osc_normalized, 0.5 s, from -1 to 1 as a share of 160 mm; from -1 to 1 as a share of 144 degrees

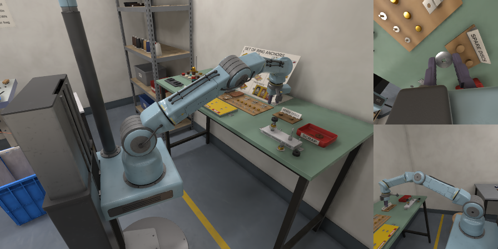R 760 137 935, 10 18 -98, 97 -26 5, 30. Base. Camera 24 -607 1386, 29 81 -52, 93 -36 -3

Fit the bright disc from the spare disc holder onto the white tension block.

[-0.271, -0.675, 0.121, 0.025, -0.006, -0.184, 0.26, 0.000, 0.000, 0.000]
